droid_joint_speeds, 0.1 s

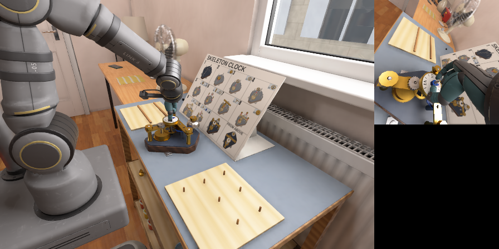R joints 9 0 16 129 50 38 -88, 400 135 98, 0 0 -100, 53 85 0, 10, tips 14 23 90, 15 55 91, 5 36 62. Torso joints 450. Base. Camera 154 -435 428, 41 76 -50, 88 -47 1

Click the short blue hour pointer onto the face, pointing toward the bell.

[0.00, 0.01, 0.00, 0.01, 0.02, -0.01, -0.02, 0.88, 0.000, 0.000, 0.000, 0.000, 0.000, 0.000, 0.000, 0.000, 0.000, 0.000, 0.000, 0.000, 0.00]
